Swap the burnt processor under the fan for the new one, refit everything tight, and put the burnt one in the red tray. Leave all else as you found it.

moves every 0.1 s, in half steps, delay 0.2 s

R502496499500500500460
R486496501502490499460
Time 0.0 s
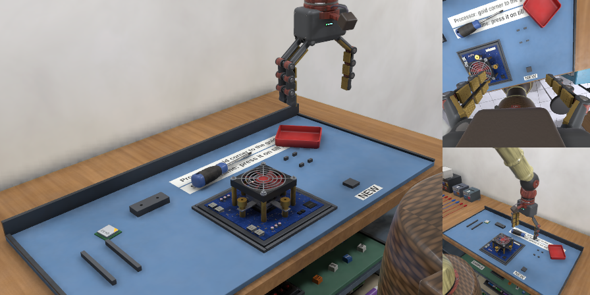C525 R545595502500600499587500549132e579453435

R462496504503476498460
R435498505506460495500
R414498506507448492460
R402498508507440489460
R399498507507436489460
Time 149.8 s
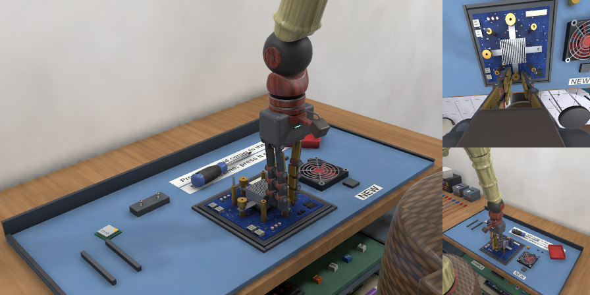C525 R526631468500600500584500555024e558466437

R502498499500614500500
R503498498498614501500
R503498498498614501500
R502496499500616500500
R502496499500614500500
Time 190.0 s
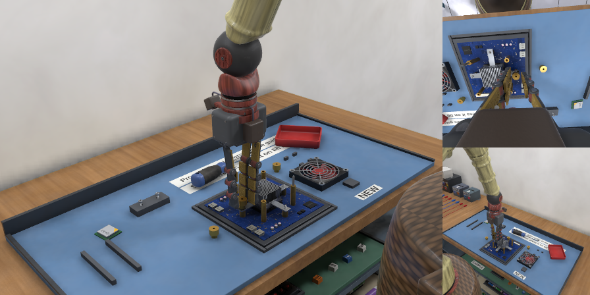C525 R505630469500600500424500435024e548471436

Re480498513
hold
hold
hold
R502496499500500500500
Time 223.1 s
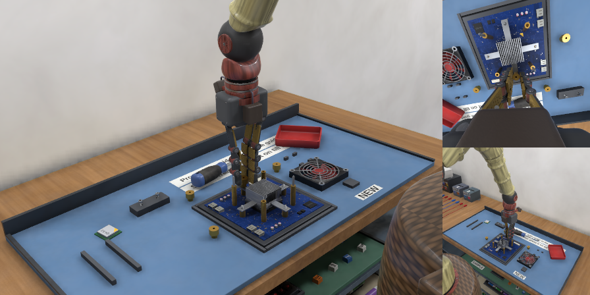C525 R506630490500600500416500446016e549474447

R503490500
hold
hold
hold
R502488499
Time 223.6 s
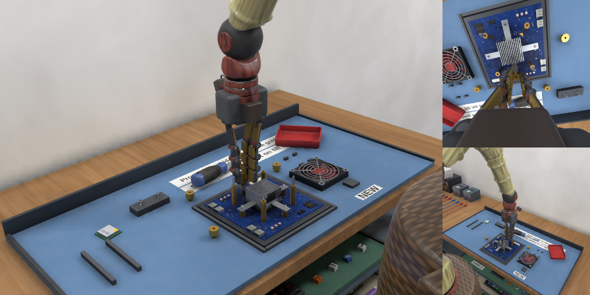C525 R506629490500600500415500447016e549473447

R502478499500506500500
R502458499500542500500
R503444500500580500500
R504446512500596500500
R507464525499596498500
R508482547497600500500
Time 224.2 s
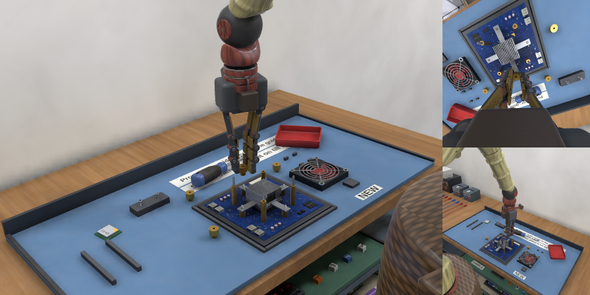C525 R506622490500600500404500474016e552469444

R509494564498608501500
R510498571501610502500
R510496568502610499500
R510498565500612500500
R511504560501612502500
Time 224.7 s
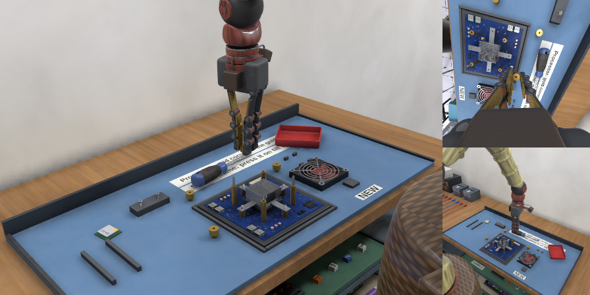C525 R508618503500600499422500563016e554470449

R508520547501612502500
R506534531500612500500
R504552515500612500500
R502560503500608500500
R503560498500600500500
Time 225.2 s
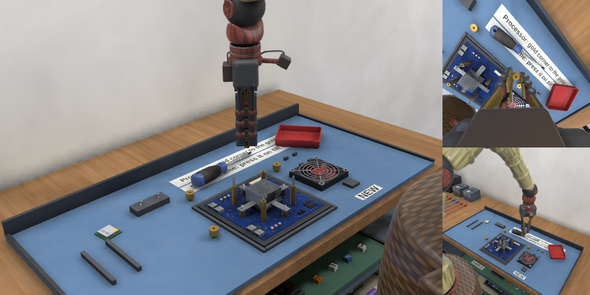C525 R509622517500600499513501599016e553476458

R502550499501584502500
R503536498501550502500
R503522498500520500500
hold
R503500500
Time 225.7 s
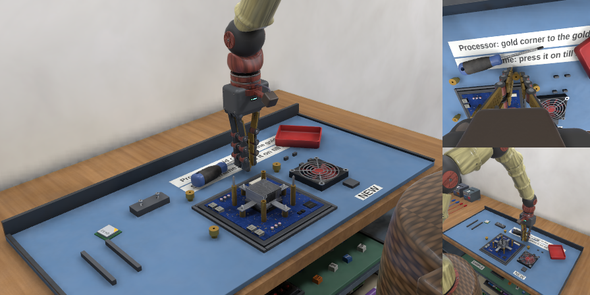C525 R509637517500600500580500560016e549485464

R503500500501498502500
hold
hold
R503500500500500500511
hold
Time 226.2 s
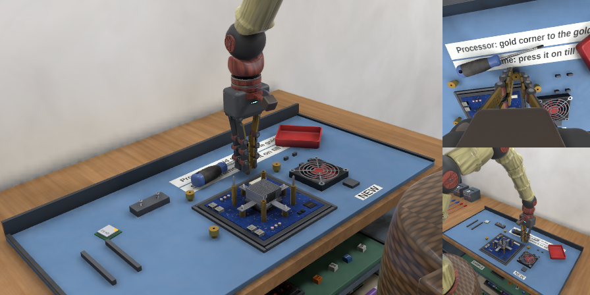C525 R509638517500600500581500559016e549486464

hold
hold
hold
hold
hold
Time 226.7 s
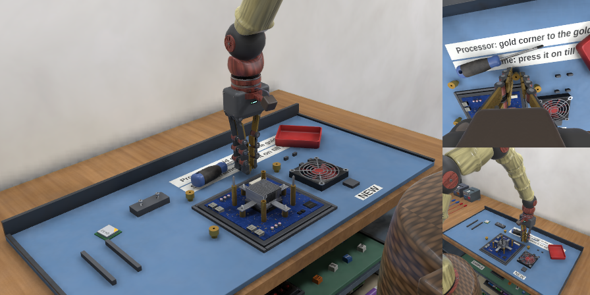C525 R509638517500600500581500559019e549486464

hold
hold
hold
R502486499
R502470499
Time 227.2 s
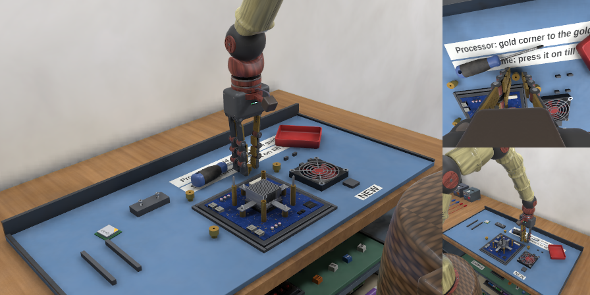C525 R509638517500600500581500559027e549486464

R502444499500498500500
R503424498500496500500
R504424489500496500500
R506438478500496500534
R512462453
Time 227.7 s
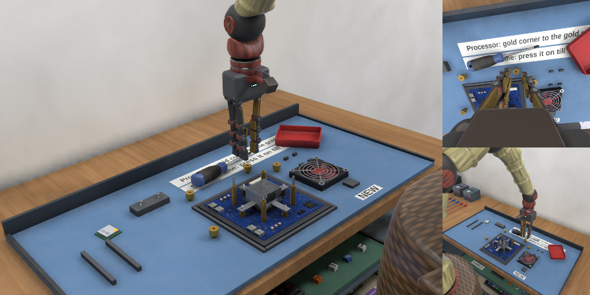C525 R509626517500600500580500560027e551480460

R515480428500496500500
R519494404500496500500
R520496393500496500500
R520498393497496500500
R519498401497494500500
